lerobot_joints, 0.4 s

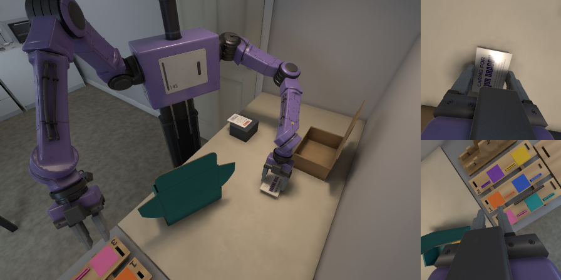R joints 148 14 -22 102 42 -25 -51, 565 -443 241, 48 0 -88, 0 -100 0, 30. L joints 66 39 92 83 -82 -75 3, 558 159 30, 9 -18 -98, -88 -47 1, 73. Torso joints 809. Base. Camera 877 -267 725, -67 32 -68, 48 88 -6
{"right_j1.pos": 148.1, "right_j2.pos": 14.5, "right_j3.pos": -22.3, "right_j4.pos": 101.5, "right_j5.pos": 42.1, "right_j6.pos": -25.1, "right_j7.pos": -50.6, "right_grip.pos": 32, "left_j1.pos": 66.2, "left_j2.pos": 39.2, "left_j3.pos": 92.4, "left_j4.pos": 82.9, "left_j5.pos": -81.9, "left_j6.pos": -75.4, "left_j7.pos": 3.3, "left_grip.pos": 78, "t1.pos": 809.2, "forward.pos": 0.0, "left.pos": 0.0, "turn_left.pos": 0.0}

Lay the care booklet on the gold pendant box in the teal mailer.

{"right_j1.pos": 148.0, "right_j2.pos": 14.5, "right_j3.pos": -22.3, "right_j4.pos": 101.5, "right_j5.pos": 42.1, "right_j6.pos": -25.0, "right_j7.pos": -50.6, "right_grip.pos": 32, "left_j1.pos": 68.0, "left_j2.pos": 40.7, "left_j3.pos": 93.8, "left_j4.pos": 85.8, "left_j5.pos": -79.9, "left_j6.pos": -78.9, "left_j7.pos": 5.7, "left_grip.pos": 74, "t1.pos": 809.7, "forward.pos": 0.0, "left.pos": 0.0, "turn_left.pos": 0.0}
